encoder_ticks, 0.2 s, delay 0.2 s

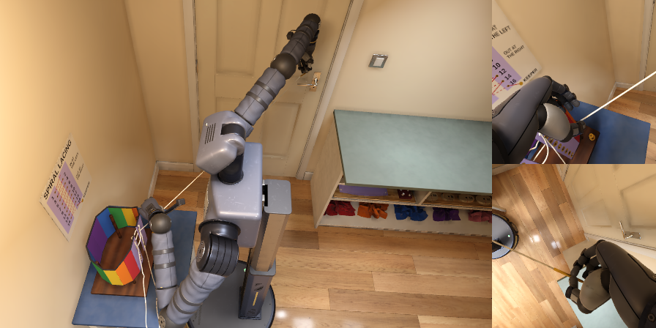R joints 45 142 -115 39 146 -93 -50, -257 -670 597, -35 60 -72, 32 -65 -69, 0, tips 18 37 106, 20 51 108, 7 44 68, -10 41 60, -21 41 55. L joints 23 21 -60 131 22 -71 38, 330 -85 318, -7 -34 -94, -72 66 -19, 26, tips 15 -26 125, 21 -67 125, 4 -68 125, -13 -68 122, -28 -70 109. Torso joints 922. Base. Camera 46 649 1600, -4 -61 -79, -100 -3 7
2559,3668,743,2496,3712,994,1480,0,18,37,106,20,51,108,7,44,68,-10,41,60,-21,41,55,2315,2290,1363,3538,2301,1244,2475,26,15,-26,125,21,-67,125,4,-68,125,-13,-68,122,-28,-70,109,922,0,0,2048

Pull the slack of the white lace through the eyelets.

2608,3652,757,2397,3703,956,1430,0,18,40,106,20,48,106,7,44,68,-10,41,60,-21,41,55,2305,2289,1356,3529,2289,1258,2473,26,15,-27,125,21,-67,125,4,-68,125,-13,-67,122,-27,-71,109,923,0,0,2048
